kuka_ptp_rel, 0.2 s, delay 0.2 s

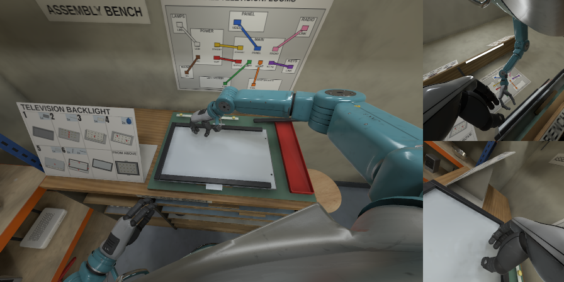R joints 70 36 -86 80 70 -40 3, 556 -138 99, 0 -1 -100, 72 70 -1, 30, tips 15 24 124, 21 70 125, 4 69 125. L joints 15 58 -79 112 -125 -44 154, 302 99 112, 56 -66 -50, -33 38 -87, 20, tips 15 -29 124, 21 -64 125, 4 -64 125. Torso joints 390. Base. Head -20 52. Camera 113 -26 620, 58 -21 -79, -34 -94 0

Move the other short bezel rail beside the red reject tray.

R: PTP_REL {A1 0.18, A2 -8.01, A3 1.07, A4 -7.54, A5 4.30, A6 -2.02, A7 -8.69}
R: GRIP(30.1)
L: PTP_REL {A1 0.02, A2 0.01, A3 -0.01, A4 -0.03, A5 -0.02, A6 -0.02, A7 0.06}
L: GRIP(20.2)
